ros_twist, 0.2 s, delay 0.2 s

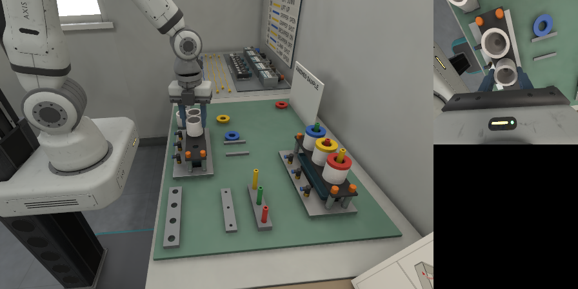R 380 65 944, 0 0 -100, 98 -19 0, 47. Base. Camera 416 -538 1302, 4 80 -59, 100 -7 -3

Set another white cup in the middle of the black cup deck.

twist: {linear: {x: 0.000, y: 0.001, z: -0.013}, angular: {x: 0.00, y: 0.00, z: 0.00}}
gripper: {position: 0.042}
cmd_vel: {linear: {x: 0.000, y: 0.000}, angular: {z: 0.00}}
